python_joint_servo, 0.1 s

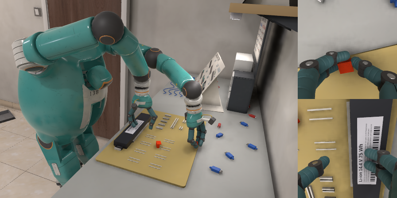R joints 119 29 -114 109 -80 48 95, 361 0 48, 7 0 -100, -100 0 -7, 58, tips 0 -39 145, 12 36 145, -12 36 145. L joints 92 11 -83 40 -98 73 -60, 609 -12 30, 21 4 -98, -31 -94 -11, 9, tips 0 14 144, 12 -4 142, -12 -20 147. Torso joints 488. Base. Camera 680 -846 550, -31 87 -38, 93 35 6
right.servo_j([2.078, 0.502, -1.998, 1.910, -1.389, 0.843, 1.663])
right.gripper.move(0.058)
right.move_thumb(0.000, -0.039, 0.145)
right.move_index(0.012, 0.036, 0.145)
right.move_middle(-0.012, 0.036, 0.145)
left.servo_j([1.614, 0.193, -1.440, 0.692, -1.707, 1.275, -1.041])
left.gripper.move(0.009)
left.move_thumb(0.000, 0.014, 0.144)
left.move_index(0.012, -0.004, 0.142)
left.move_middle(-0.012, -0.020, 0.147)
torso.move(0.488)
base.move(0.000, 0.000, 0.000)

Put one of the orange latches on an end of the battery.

right.servo_j([2.084, 0.489, -2.014, 1.917, -1.426, 0.827, 1.704])
right.gripper.move(0.061)
right.move_thumb(0.000, -0.039, 0.146)
right.move_index(0.012, 0.039, 0.147)
right.move_middle(-0.012, 0.040, 0.147)
left.servo_j([1.620, 0.197, -1.439, 0.697, -1.707, 1.277, -1.039])
left.gripper.move(0.000)
left.move_thumb(0.000, 0.003, 0.139)
left.move_middle(-0.012, -0.002, 0.141)
torso.move(0.486)
